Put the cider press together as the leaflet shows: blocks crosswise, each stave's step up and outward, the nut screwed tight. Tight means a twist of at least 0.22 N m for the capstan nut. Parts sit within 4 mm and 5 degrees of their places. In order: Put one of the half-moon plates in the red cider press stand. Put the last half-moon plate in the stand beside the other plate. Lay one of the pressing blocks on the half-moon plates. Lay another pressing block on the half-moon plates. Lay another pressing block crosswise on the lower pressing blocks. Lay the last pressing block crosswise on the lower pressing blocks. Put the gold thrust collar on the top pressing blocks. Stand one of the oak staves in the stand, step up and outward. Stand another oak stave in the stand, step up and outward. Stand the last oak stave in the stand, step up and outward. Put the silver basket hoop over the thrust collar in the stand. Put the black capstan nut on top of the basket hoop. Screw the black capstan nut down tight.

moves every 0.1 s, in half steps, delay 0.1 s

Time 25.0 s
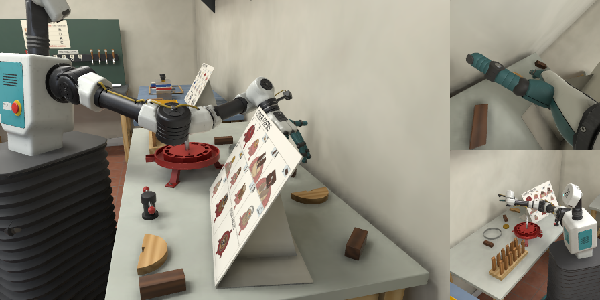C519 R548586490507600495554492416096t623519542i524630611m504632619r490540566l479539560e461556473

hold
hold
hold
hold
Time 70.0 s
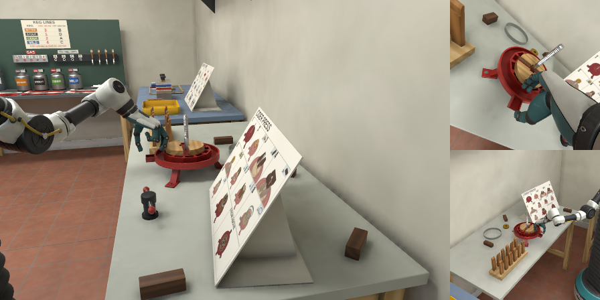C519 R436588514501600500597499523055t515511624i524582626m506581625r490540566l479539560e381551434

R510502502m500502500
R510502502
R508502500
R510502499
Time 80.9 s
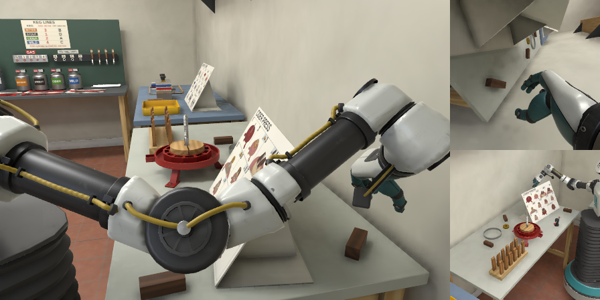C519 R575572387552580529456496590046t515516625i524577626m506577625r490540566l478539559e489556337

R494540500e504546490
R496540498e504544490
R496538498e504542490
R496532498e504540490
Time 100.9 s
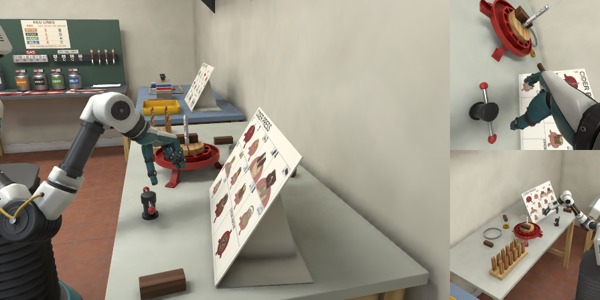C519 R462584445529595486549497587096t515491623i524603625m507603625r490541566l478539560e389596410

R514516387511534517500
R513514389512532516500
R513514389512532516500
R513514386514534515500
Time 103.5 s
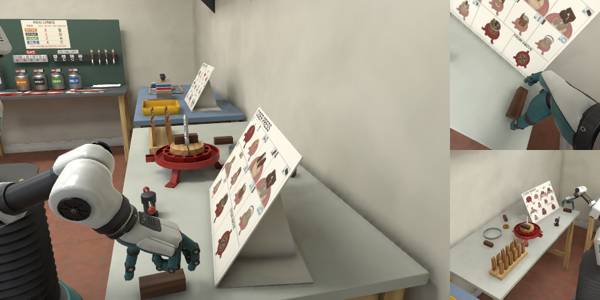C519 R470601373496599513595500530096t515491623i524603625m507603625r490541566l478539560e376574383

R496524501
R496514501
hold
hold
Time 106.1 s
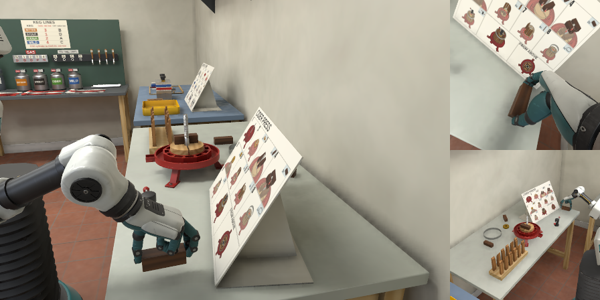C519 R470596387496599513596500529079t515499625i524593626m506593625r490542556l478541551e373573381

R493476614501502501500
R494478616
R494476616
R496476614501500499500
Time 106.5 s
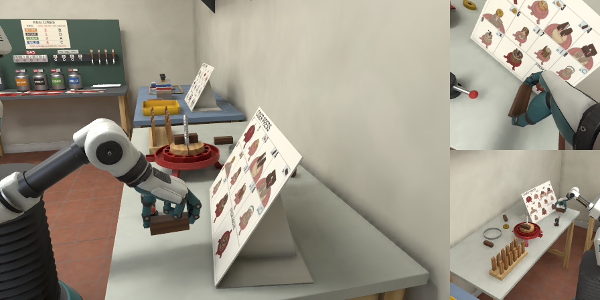C519 R469592411496599513596501528079t515499625i524593626m506593625r490543555l478542551e378581387

R494476613501502499500
R496476614500502500500
R494476613
R496476614
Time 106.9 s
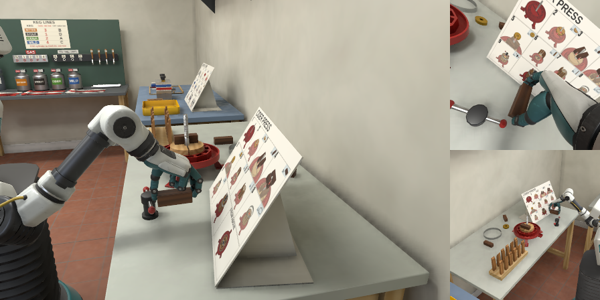C519 R469588434496599514596500527079t515499625i524593626m506593625r490543555l478542551e389592406

R494476616500500500500
R494476616500502500500
R494476613
R496476612
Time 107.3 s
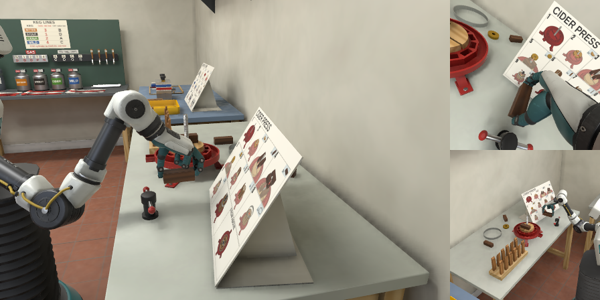C519 R468583457496599514597500526079t515499625i524593626m506593625r490543555l478542551e397597434

R496478612
R496478614
R494478616499502499500
R496476614
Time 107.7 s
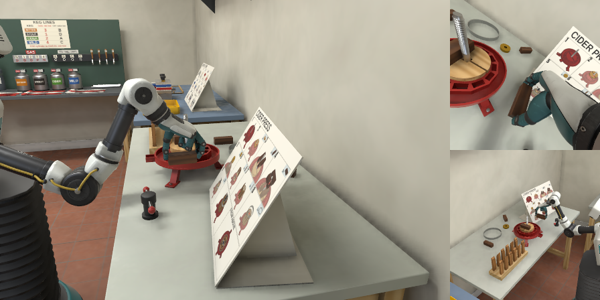C519 R468580481496599514597500525079t515499625i524593626m506593625r490543555l478542551e399594462

R496478614500502500500
R496480612
R496484606500502500500
R495488590
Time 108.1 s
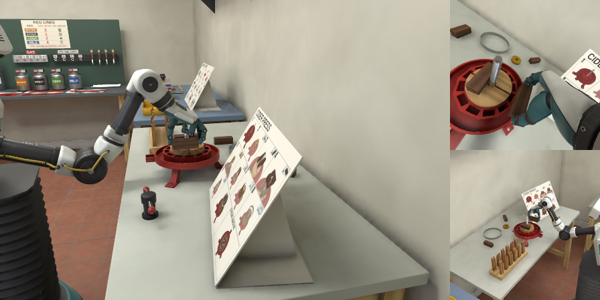C519 R467576503496599514597500524079t515499625i524593626m506593625r490543555l478542551e395588482

R495494565
R495498538
R498498516
hold
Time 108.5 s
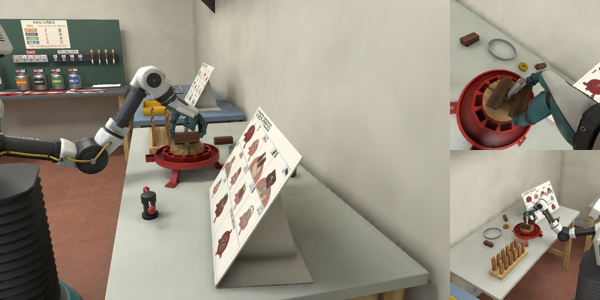C519 R467576513496599514597500524079t515499625i524593626m506593625r490543555l478542551e392585488

hold
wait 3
R499496499
hold
hold
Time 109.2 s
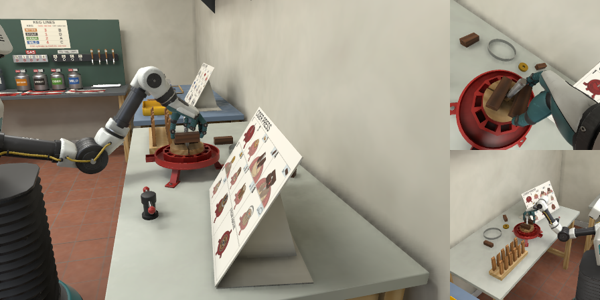C519 R467576512496599514597500524079t515499625i524593626m506593625r490543555l478542551e392585488

hold
R496508507502500496500
R495522513503500492500t499518500i499491500
R494526511
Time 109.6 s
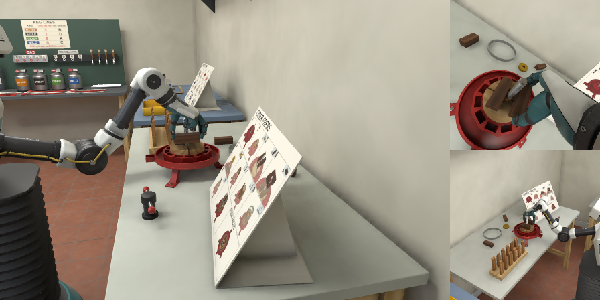C519 R467579514499599515597497524079t514499625i524593626m506593625r490543555l478542551e391588489

R497520506
R499510501
R497502500
Rt501518501
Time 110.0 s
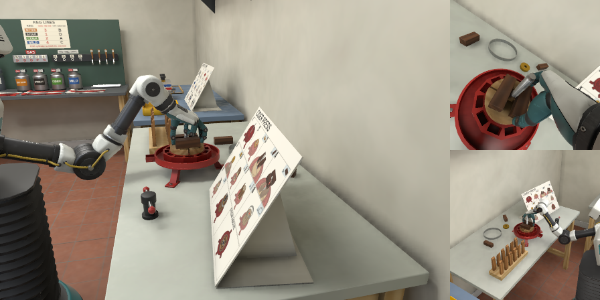C519 R467581514500599515597496524079t513499624i524593625m506593625r490543555l478542551e390591489

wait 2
R497496503500502500500
R497492503
R497494503500502503500
R496494501500502503500
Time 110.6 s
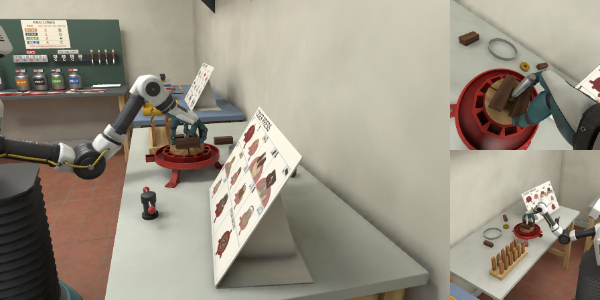C519 R467581514499599515597497523079t514499624i524592625m506593625r490543555l478542551e390590489

R497498500
R496502501499502501500
Rt502518501
hold
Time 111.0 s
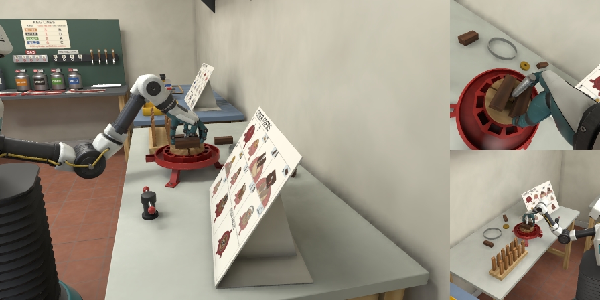C519 R467582514498599515598499522079t514499624i524593625m506593625r490543555l478542551e390590489

R499500501
hold
Rt501514502i500494501m500493500
Rt500505501i500498500m500498500
Rt500499500i500501500m500501500
Rt500497500i500503500m500503500
Rt500496500i500505500m500505500
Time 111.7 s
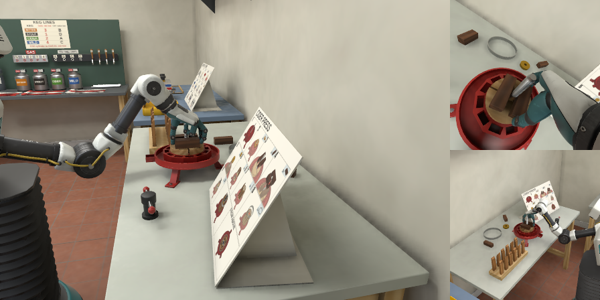C519 R467582514497599515598499522082t514497624i524594625m506594625r490543555l478542551e390590489

Rt501492499i500508500m500510500r500499504l500499504
Rt501495499m500508500l500499503
Rt501498500i500504500m500504500r500498507l501498506
Rr500499503l501500503
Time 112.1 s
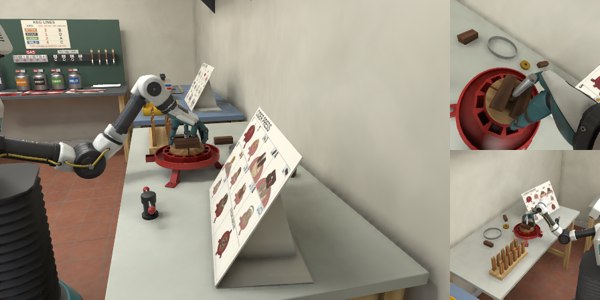C519 R467582514498599515598499522096t515490623i524602625m507603625r490542559l478540554e390590489

Rr500500502l500501503
R497494500r500500502l500500502
R497480500l500500502
R499462496r500500502
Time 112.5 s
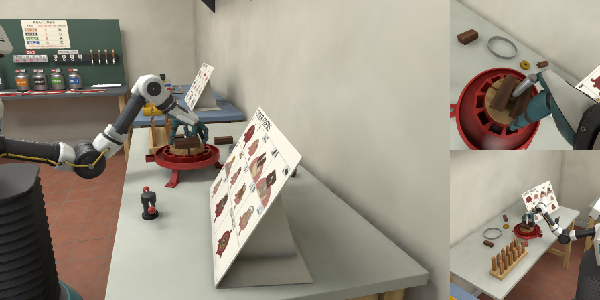C519 R467582514497599515598499522096t515490624i524603625m507603625r490541563l478540558e390589489

R502454487499500499500r500500502l501500501
R506458472497500500500
R513472447492498500500
R522484424489498500500r500500501l500499501
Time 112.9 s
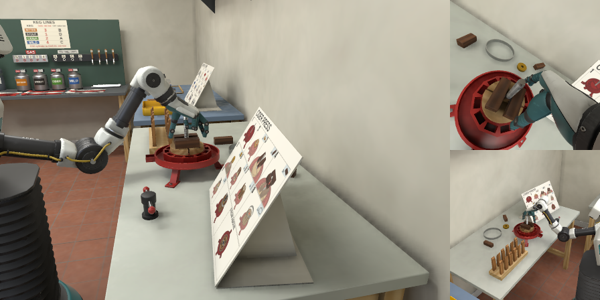C519 R468574510498599513598499522096t515490624i524603625m507603625r490541565l479540559e394584486

R525498410486496500500
R527504406482494498500
R525510410477494499500
R520512423477494499500
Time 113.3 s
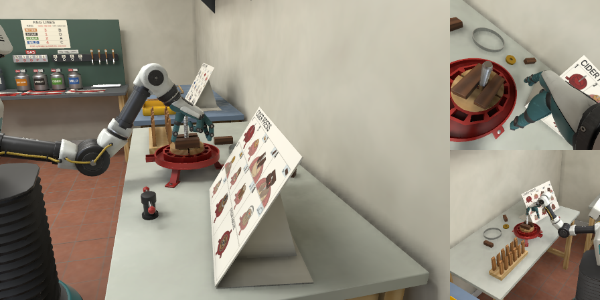C519 R473574494498600504597501524096t515490624i524603625m507603625r490540566l478539560e399583477

R514508442482494498500
R510506461487496498500
R503500480493498498500
hold
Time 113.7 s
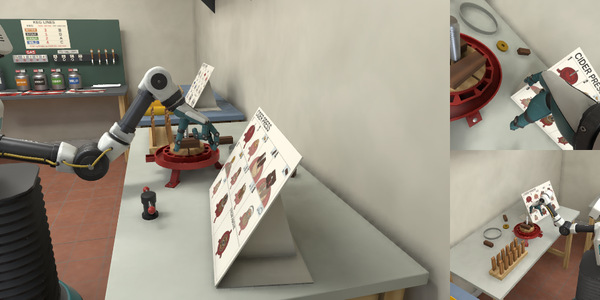C519 R478577479498599490596504528096t515490624i524603625m507603625r490540566l478539560e401584470

hold
hold
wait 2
R497482500e497484497
R494460500e493462496
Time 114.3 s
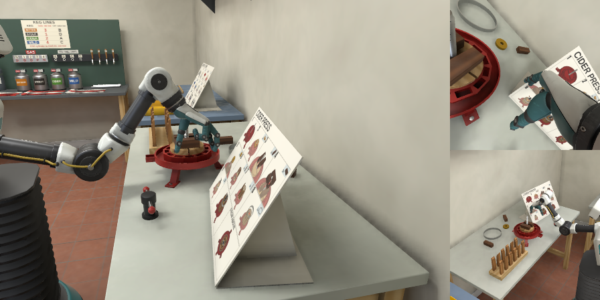C519 R478577479499599489596504528096t515490624i524603625m507603625r490540566l478539560e401584470

R494438500500500497500e490440496
R494438500e489434497
R497446503e487438495
R499458501e486444494
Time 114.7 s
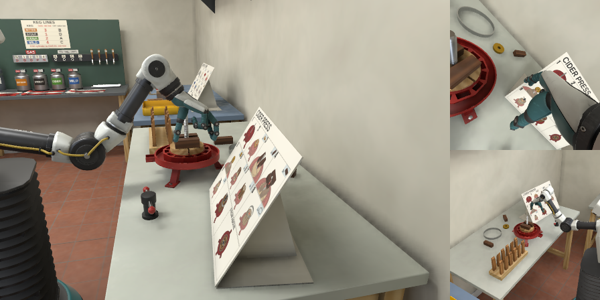C519 R477565479500599490596503528096t515490624i524603625m507603625r490540566l478539560e399570470

R499462501e486446494
R500464500e486446494
R500476503500500500500e485454493
R500496503
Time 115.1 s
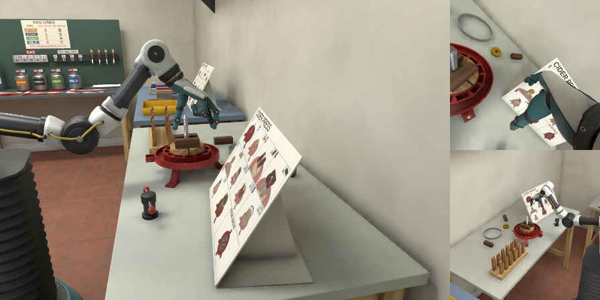C519 R478558479500599489596503528096t515490624i524603625m507603625r490540566l478539560e396559469

hold
R499504501499500501500
hold
hold
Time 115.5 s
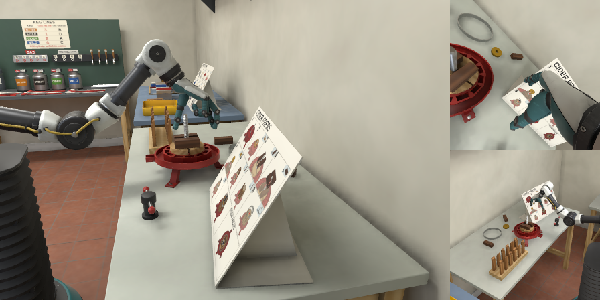C519 R478559479499599489596504528096t515490624i524603625m507603625r490540566l478539560e395559469

B501500501
B504500506
B510500514
B518501524
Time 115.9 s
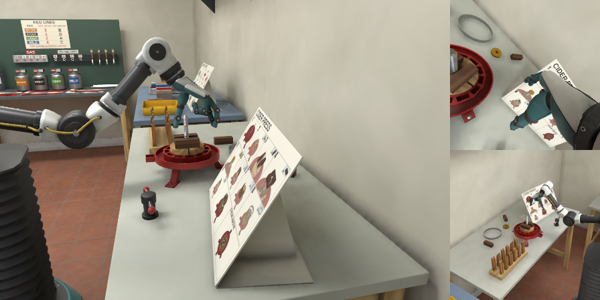C519 R478558481499599489596504529096t515490624i524603625m507603625r490540566l478539560e397559472

B525502533
B532502542
R497496503 B537502549
B541503555
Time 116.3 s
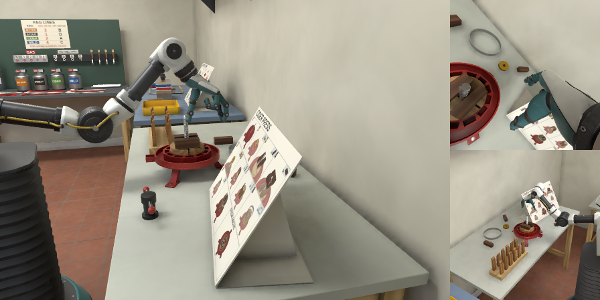C519 R488558506500599489592504539096t515490624i524603625m507603625r490540566l478539560e408559490

B544503559
B545503560
B546504561
B544504560
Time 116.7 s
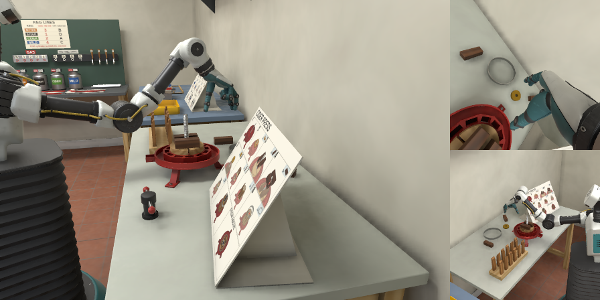C519 R497558548502599489584504554096t515490624i524603625m507603625r490540566l478539560e421559519

B542503558
B539502552
B534502545
B529502538
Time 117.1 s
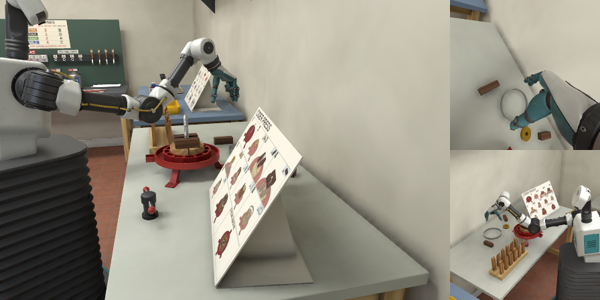C519 R498558584503599489576504565096t515490624i524603625m507603625r490540566l478539560e427559541

B522501530
B515501521
B507500511
hold
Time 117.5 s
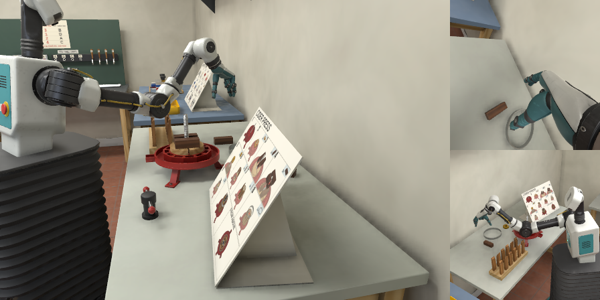C519 R496558608504599490569504572096t515490624i524603625m507603625r490540566l478539560e430559558

hold
hold
hold
hold
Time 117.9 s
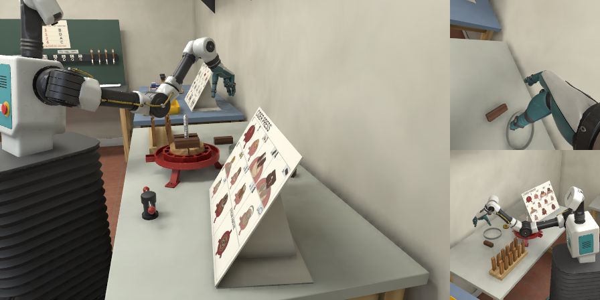C519 R496558608504599490569504572096t515490624i524603625m507603625r490540566l478539560e430559558

hold
hold
R509496483500506503500
R522496465500512506500
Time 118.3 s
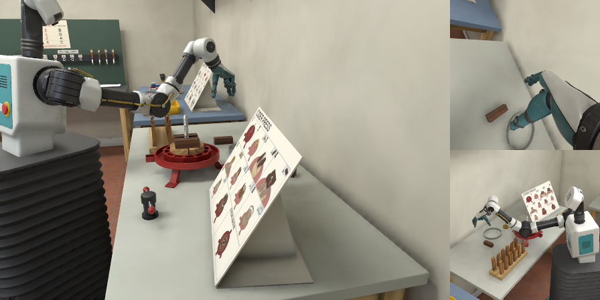C519 R496558608504599490569504572096t515490624i524603625m507603625r490540566l478539560e431559558

R541494442500520508500
R554492426501526513500
R562492414501530516500
R563492410501532516500
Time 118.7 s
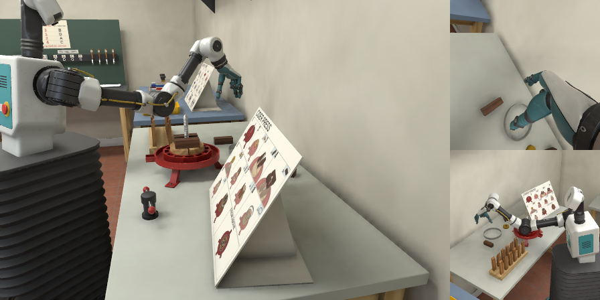C519 R506558596495599490579510561096t515490624i524603625m507603625r490540566l478539560e439555550

R563494407502532514500
R565494405505534514500
R565494405505534514500
R562494405507534513500
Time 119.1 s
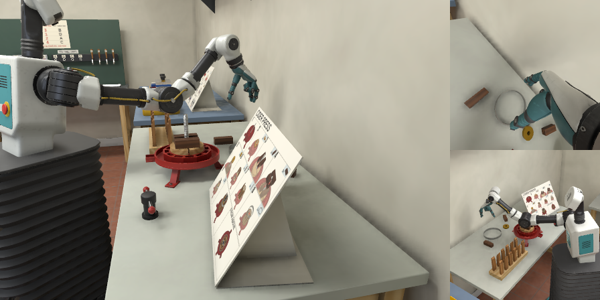C519 R519558577482598495589518541096t515490624i524603625m507603625r490540566l478539560e448549540

R559496405507534510500
R558498401510534507500
R555502401513530505500
R551504397514528500500
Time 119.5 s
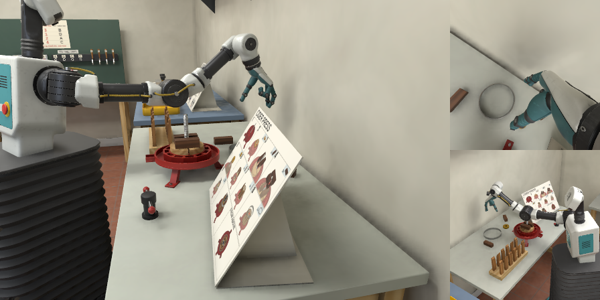C519 R532558557474596507595524520096t515490624i524603625m507603625r490540566l478539560e454542528

R548506397516526499500
R545506396514526498500
R545508396516526496500
R544510398516526496500
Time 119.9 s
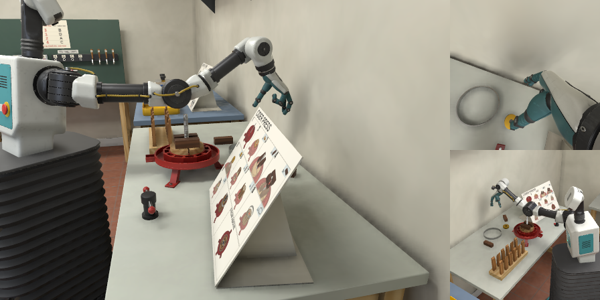C519 R543560537477595521597523505096t515490624i524603625m507603625r490540566l478539560e458542514

R541518401516528493500
R534526408513528490500
R520542428509528489500
R507550455506524489500
